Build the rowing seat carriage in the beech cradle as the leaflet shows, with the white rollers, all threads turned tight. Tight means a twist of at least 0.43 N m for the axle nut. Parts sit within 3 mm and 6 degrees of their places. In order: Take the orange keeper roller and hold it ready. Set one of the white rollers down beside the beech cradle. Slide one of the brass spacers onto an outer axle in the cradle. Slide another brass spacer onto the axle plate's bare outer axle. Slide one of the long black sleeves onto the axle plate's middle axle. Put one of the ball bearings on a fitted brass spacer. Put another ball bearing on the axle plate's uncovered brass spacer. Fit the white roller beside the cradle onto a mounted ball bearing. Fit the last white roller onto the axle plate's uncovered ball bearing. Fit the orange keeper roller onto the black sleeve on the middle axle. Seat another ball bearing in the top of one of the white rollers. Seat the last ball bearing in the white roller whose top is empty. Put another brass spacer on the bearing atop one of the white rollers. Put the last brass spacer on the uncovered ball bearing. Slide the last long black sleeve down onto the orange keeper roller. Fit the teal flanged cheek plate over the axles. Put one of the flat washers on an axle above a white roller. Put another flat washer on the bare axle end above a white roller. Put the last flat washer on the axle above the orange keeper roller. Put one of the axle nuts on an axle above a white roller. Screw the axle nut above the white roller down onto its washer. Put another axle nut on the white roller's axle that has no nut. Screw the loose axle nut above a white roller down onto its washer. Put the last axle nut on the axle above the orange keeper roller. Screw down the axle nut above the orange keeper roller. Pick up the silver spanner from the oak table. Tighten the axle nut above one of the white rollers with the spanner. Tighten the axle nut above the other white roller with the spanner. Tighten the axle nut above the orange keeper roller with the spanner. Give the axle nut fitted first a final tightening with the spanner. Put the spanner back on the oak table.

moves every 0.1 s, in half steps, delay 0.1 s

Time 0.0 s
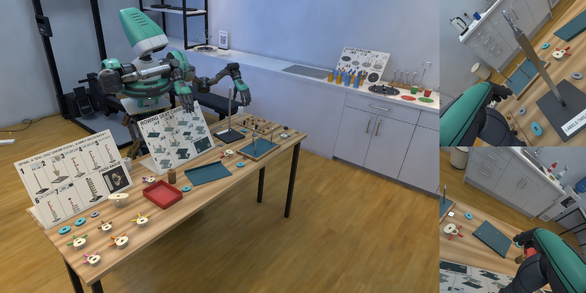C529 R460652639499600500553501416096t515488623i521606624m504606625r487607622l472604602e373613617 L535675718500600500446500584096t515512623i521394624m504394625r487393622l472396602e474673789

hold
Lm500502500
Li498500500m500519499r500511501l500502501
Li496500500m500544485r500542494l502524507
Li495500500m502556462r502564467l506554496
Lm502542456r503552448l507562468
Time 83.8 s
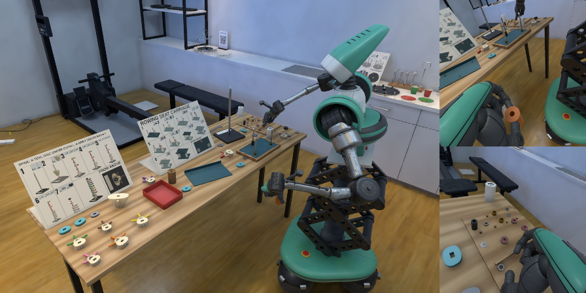C529 R579718721466594508524501597019t517523607i517570608m507543574r490540566l479539560e665640712 L570709520532594511531500405012t517472607i518436608m506455563r490457556l478458551e641675489

R535536521500530498500
R516528509500514498500
hold
hold
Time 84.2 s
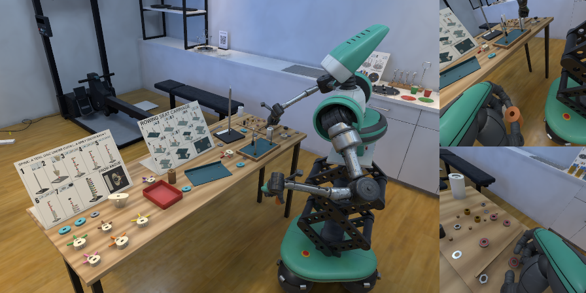C529 R584723724468594513538500593019t517523607i517570608m507543574r490540566l479539560e665642712 L570709520532594511531500405012t517472607i518436608m506455563r490457556l478458551e641675489

hold
R506510506
R510520512
R510524512
R506520506
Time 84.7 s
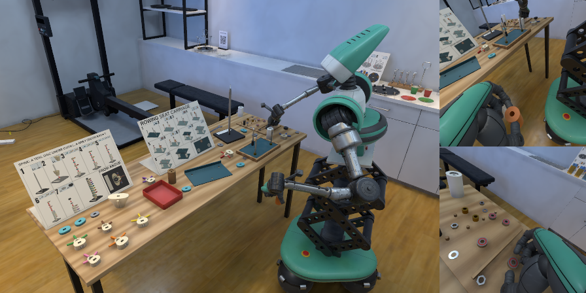C529 R585725726468594513538500593019t517523607i517570608m507543574r490540566l479539560e665643712 L570709520532594511531500405012t517472607i518436608m506455563r490457556l478458551e641675489

R504512502
hold
hold
Rt500503500i500497500
Rt500505500i500495500
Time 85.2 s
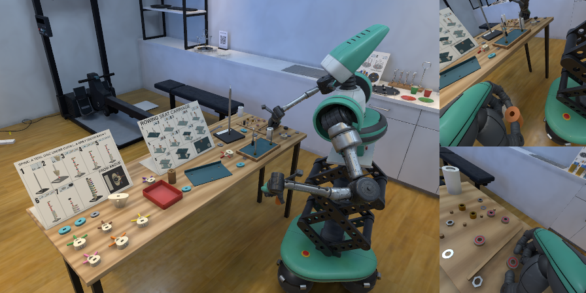C529 R586728726468594513537500593018t517523607i517570608m507543574r490540566l479539560e665644711 L570709520532594511531500405012t517472607i518436608m506455563r490457556l478458551e641675489

Ri500495500
Ri501495500
Rt501502500i501495500
Ri501495500
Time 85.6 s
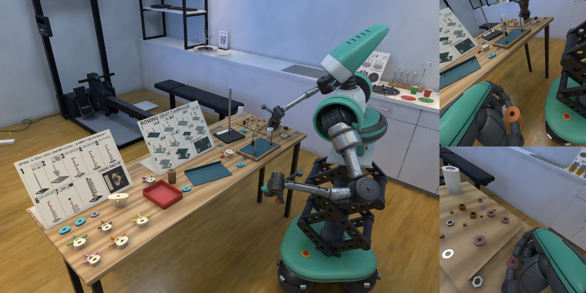C529 R586728726468594513537500593010t517528607i518563608m507543574r490540566l479539560e665644711 L570709520532594511531500405012t517472607i518436608m506455563r490457556l478458551e641675489

Rt500503500
Rt499500499i500498499m500500499
Rt499503498i500496498m500500497r500500498l500500498
Rt500503497i500496497r500500497l501500497
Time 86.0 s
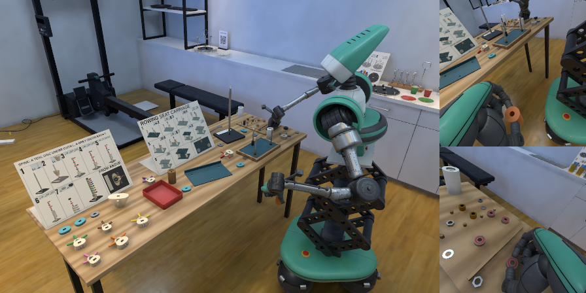C529 R586728726468594513537500593009t517528606i518561608m507543573r490540565l479539559e665644711 L570709520532594511531500405012t517472607i518436608m506455563r490457556l478458551e641675489

Rt501505498i501495498m500500497
Ri501494497m500500497r500500497l501501497
Rm500500497r500500497
Rm500500497l500500498
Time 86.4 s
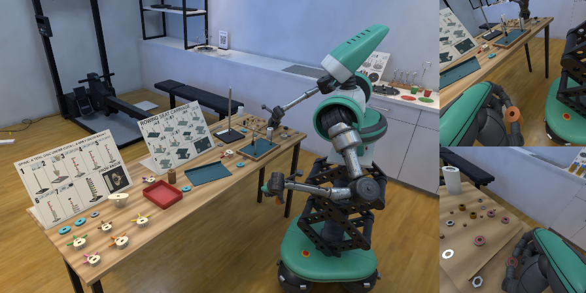C529 R586728726468594513537500593008t518530606i518562608m507544570r491540562l479540556e665644711 L570709520532594511531500405012t517472607i518436608m506455563r490457556l478458551e641675489

Rt499503498m500500497r500500497l500500498
hold
Rm500500497r499501497l500501498
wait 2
R498480496m500501498r500501499l500501498 Lt499493496i501509496
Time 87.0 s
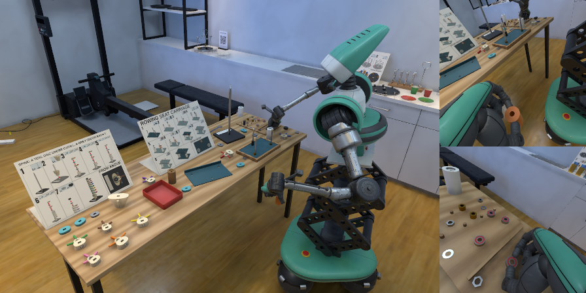C529 R586728726468594513537500593008t519530607i518562608m507544565r490541558l479541553e665644711 L570709520532594511531500405012t517472607i518436608m506455563r490457556l478458551e641675489

R494458488500502500500e498480504
R483442471500506500500
R474440449500510500500m500501499r500501499
R461436423500514500500
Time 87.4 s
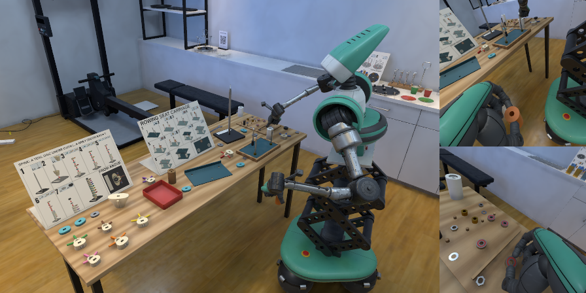C529 R585721724468594513539500592008t518530606i518561608m507545563r490542557l478542551e665641712 L570709520532594511531500405012t517472607i517436609m506455563r490457556l478458551e641674489

R455430408500516498500
R452430394500506498500
R458436387500494500500
R466446381500476500500e443482482
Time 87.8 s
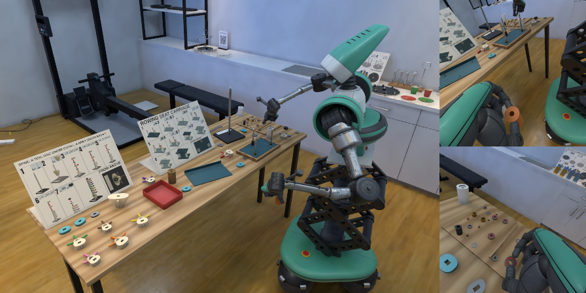C529 R575705703470594516546500589008t518531607i518561608m507545563r490542556l478542551e650640708 L569709520532594511531500405012t517472607i517436609m506455563r490457556l478458551e641674489

R472454377500460500500e449466484
R477462375500448500500e457468486
R481470373500442498500
R479480371500444498500
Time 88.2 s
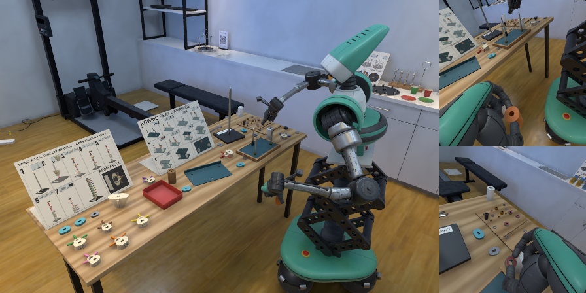C529 R570696677466594507518499598008t518531607i518561608m507545563r490542556l478542551e640634705 L570709520532594511531500405012t517472607i517436609m506455563r490457556l478458551e641675489

R475486371498450500500e443484466
R473494373498462500500e428478453
R472496379500472500500
R476500401500480500500e438492446
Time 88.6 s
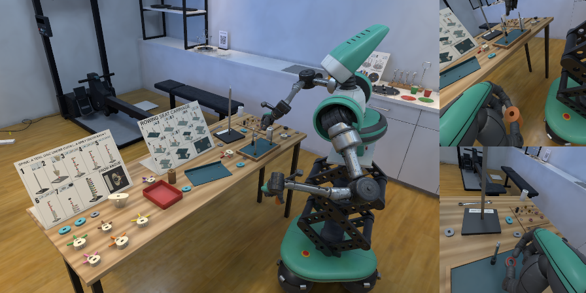C529 R565694654466594496488500599008t518531607i518561608m507545563r490542556l478542551e630632699 L570709520532594511531500405012t517472607i517436609m506455563r490457556l478458551e641675489

R481500429498488500500e454482456
R491500462498494500500e475480475
hold
Rt498503498r500501500
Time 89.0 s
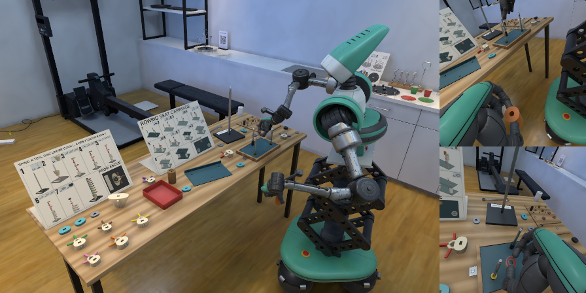C529 R561694638467594493478500598008t518531607i518561608m507545563r490542556l478542551e620629689 L570709520532594511531500405012t517472607i517436609m506455563r490457556l478458551e641675489

hold
R498498500
R484498499
R472500497
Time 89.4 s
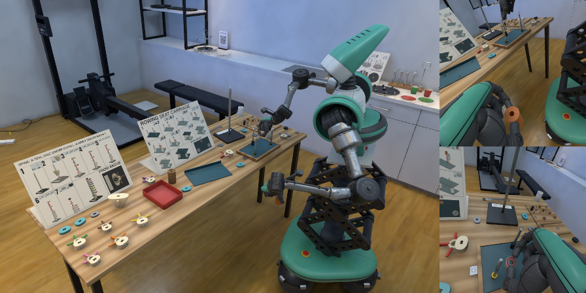C529 R561694638467594493478500598008t517531607i518561608m507545563r490543556l478542551e619629689 L570709520532594511531500405012t517472607i517436609m506455563r490457556l478458551e641675489

R476506499
R488512500
R496514500
R500510500
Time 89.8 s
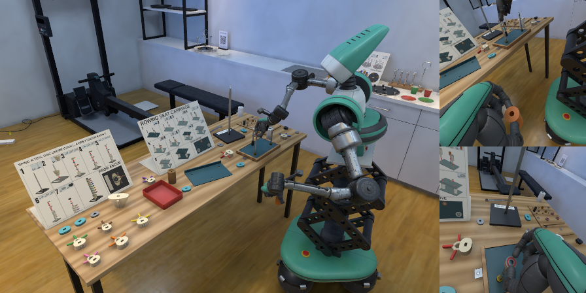C529 R557696638467594493478500598008t517531607i518561608m507545563r490543556l478542551e618630687 L570709520532594511531500405012t517472607i517436609m506455563r490457556l478458551e641675489

R500506500
R500502500
hold
hold
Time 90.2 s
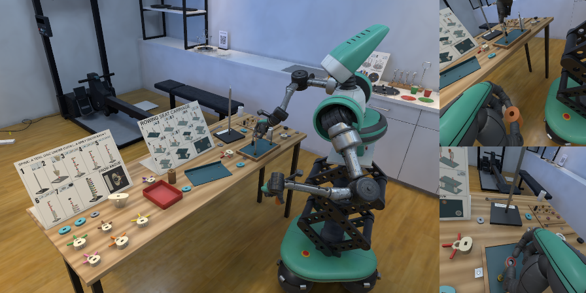C529 R557697638467594493478500598008t517531607i518561608m507545563r490543556l478542551e618630687 L570709520532594511531500405012t517472607i517436609m506455563r490457556l478458551e641675489

R500508500
R500520500
R500538500
R502554500
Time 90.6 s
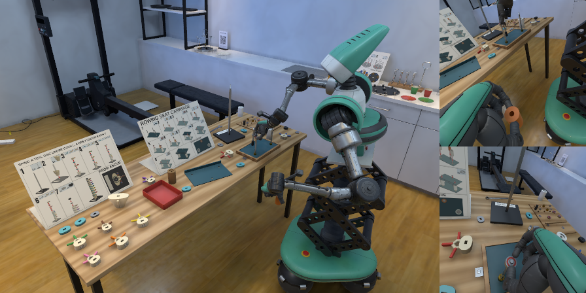C529 R556699638467594493478500598008t517531606i518562608m507545563r490543556l478542551e618631687 L570709520532594511531500405012t517472607i517436609m506455563r490457556l478458551e641675489

R502574502
R496572500i501495499
R498566500t501500500i501497500m500499502r500500501l500500501
R500558500m500499503r500499502l501499502
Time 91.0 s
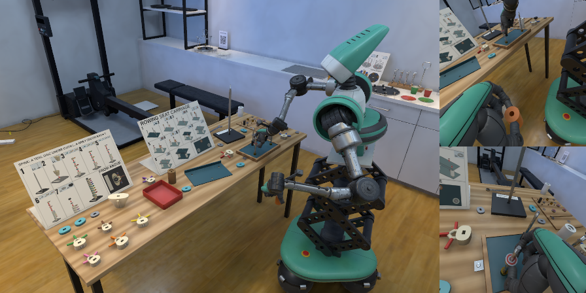C529 R557713638467594493478500598006t515532605i518560607m507545563r490543556l478542551e617637685 L570709520532594511531500405012t517472607i517436609m506455563r490457556l478458551e641675489

R498544500m500499503r500499503l501499503
R498532500r500499501l500499501
R498516500t500501500i500499500m500500499r500500499l500501499
R498506500t499500500i500501500l500500499
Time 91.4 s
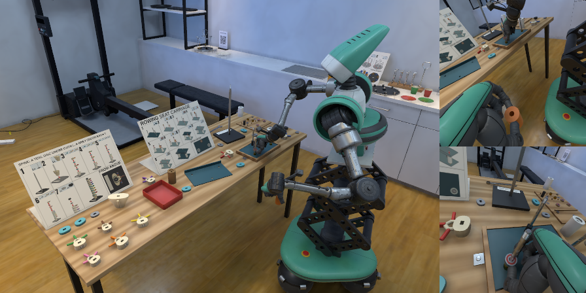C529 R557722638467594493478500598006t516531606i519560608m507544566r490542558l478541553e617642683 L570709520532594511531500405012t517472607i517436609m506455563r490457556l478458551e641675489

Rt500499500i500502500l500501499
Rt500497500i499502500r500501499
Rt501497500i500502500
Rt500494500i499507499m500500501r500500501l500500501
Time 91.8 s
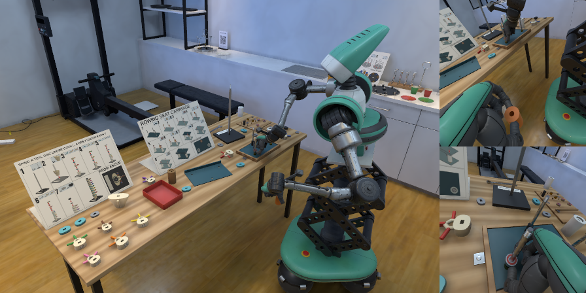C529 R557722638467594493478500598010t515529606i518562608m507544564r490543557l478542552e616642683 L570709520532594511531500405012t517472607i517436609m506455563r490457556l478458551e641675489

Rt500492501i499508499m500499505l501498504
Rt501495500m500499507r500497504l500499503
Rt501499500i499503500m500500506r500497504l501498505
Rt501501500m499500505r500498504l500499504
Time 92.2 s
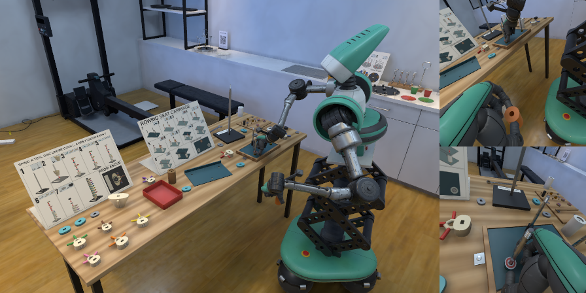C529 R557722638467594493478500598019t516523606i517570607m507543571r491540561l478540555e616642683 L570709520532594511531500405012t517472607i517436609m506455563r490457556l478458551e641675489

Rl501499504
Rr500500502
Rm500500501r500500502
Rr500500502
hold
Rr500500502
R502496500
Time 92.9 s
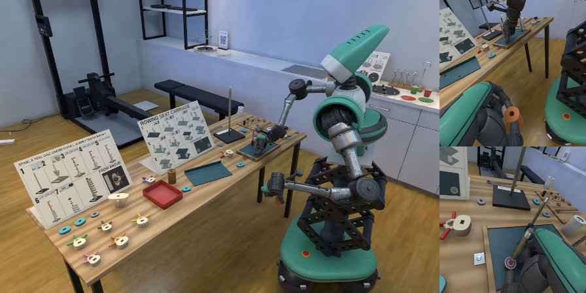C529 R557722638467594493478500598019t516523607i517570607m506543574r491540565l479539559e616642683 L570709520532594511531500405012t517472607i517436609m506455563r490457556l478458551e641675489

R508480502
R518460505
R533442519500504500500
R545430534500510500500
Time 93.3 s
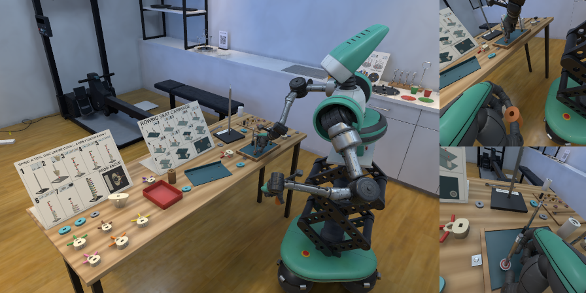C529 R559716638467594493478500598019t516523607i517570607m506543574r491540566l479539559e617640685 L570709520532594511531500405012t517472607i517436609m506455563r490457556l478458551e641675489

R548416554500516500500 Lt501494497i502510495
R547410572500522500500
R545410584500524500500
R543420595500524500500
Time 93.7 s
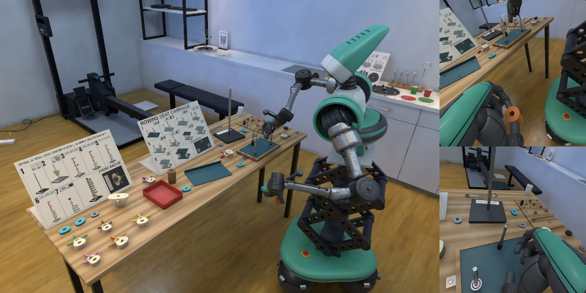C529 R570697653466594497492500600019t516523607i517570607m506543574r491540566l479539559e629629698 L570709520532594511531500405012t517472607i518436608m506455563r490457556l478458550e641675489

R536444609500518498500
R528474621500512498500
R517510625502504500500
R506536624502498500500
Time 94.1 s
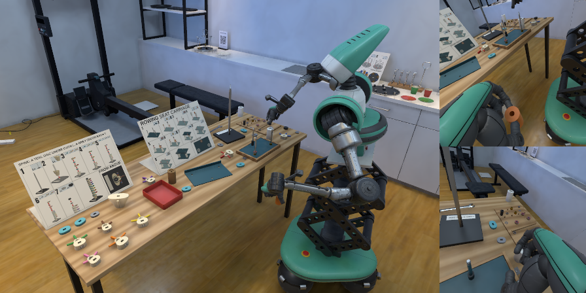C529 R576691676466594500501500600019t516523607i517570607m506543574r491540566l479539559e649625709 L570709520532594511531500405012t518472607i518436608m506455563r490457556l478458551e641675489

R502554622502492500500
R502558620500492500500
R504558620502492500500
R506554622502494500500
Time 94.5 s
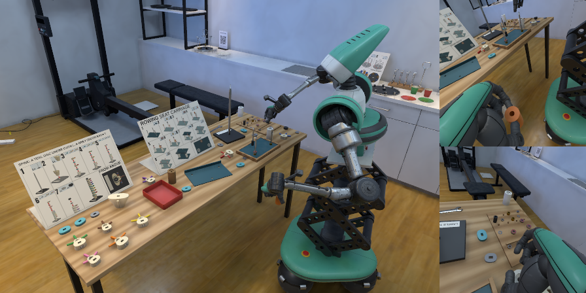C529 R576702701466594498496500600019t516523607i517570607m506543574r491540566l479539559e664628713 L570709520532594511531500405012t518472607i518436608m506455563r490457556l478458551e641675489

R510550624e544506504
R513546626500498502500e536504503
R515542626
R519538627
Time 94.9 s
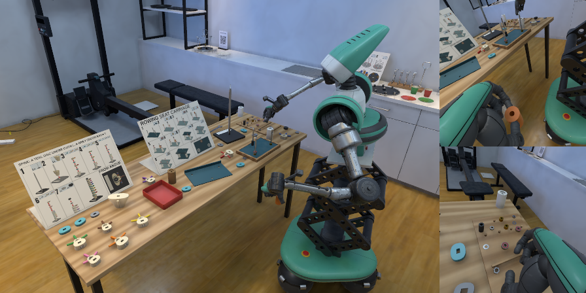C529 R578712726466594497493501600019t516523607i517570607m506543574r491540566l479539559e672630714 L570709520532594511531500405012t518472607i518436608m506455563r490457556l478458550e641675489

R518534623
R518534613502502500500
R513538584
R506540552
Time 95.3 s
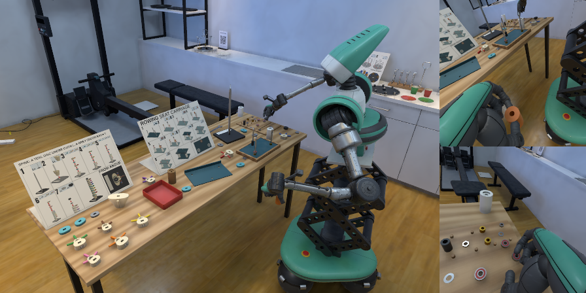C529 R582719748466594498494500600019t516523607i517570607m506543574r491540566l479539559e673632714 L570709520532594511531500405012t518472607i518436608m506455563r490457556l478458551e641675489

R501528522
R500510508
hold
hold
R502512508500502502500
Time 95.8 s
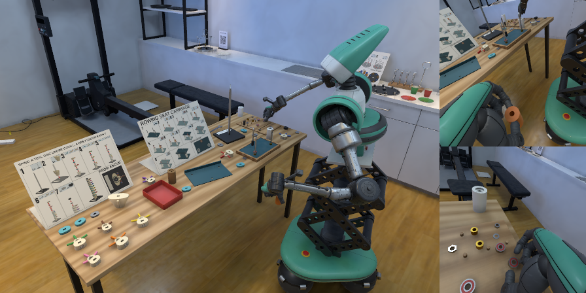C529 R582723751466594498494500600019t516523607i517570607m506543574r491540566l479539559e671633714 L570709520532594511531500405012t518472607i518436608m506455563r490457556l478458550e641675489

R505522516
R504526514
R502522508e486502499
R502514502
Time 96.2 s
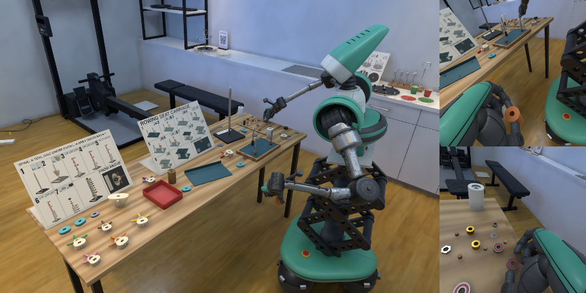C529 R583727754465594498495500600019t516523607i517570607m506543574r491540566l479539559e669635713 L570709520532594511531500405012t518472607i518436608m506455563r490457556l478458551e641675489

hold
hold
Rt500503500i500497500
Rt501505500i501495500
